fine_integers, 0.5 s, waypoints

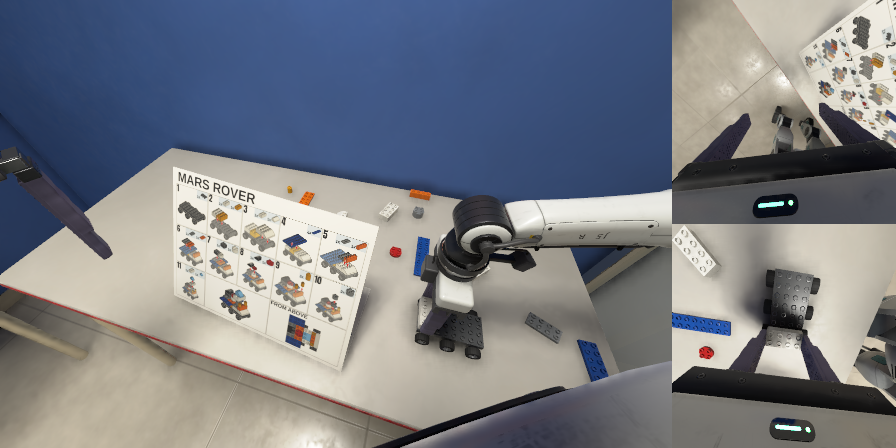R 322 -262 57, 0 0 -100, -86 51 0, 63. L 380 270 310, 0 0 -100, 50 -86 0, 128. Base. Head -15 47. Camera 147 -20 566, 66 -18 -73, -26 -97 0
32214,-26201,5673,-15471,27328,42,6263,37992,26977,31008,30304,8160,-46,12800,0,0,0,-2616,8210

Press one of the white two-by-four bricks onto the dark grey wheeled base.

32090,-26161,5552,-15514,27300,25,5272,38011,26956,31036,30307,8160,-44,12800,-21,-1,1,-2598,8212
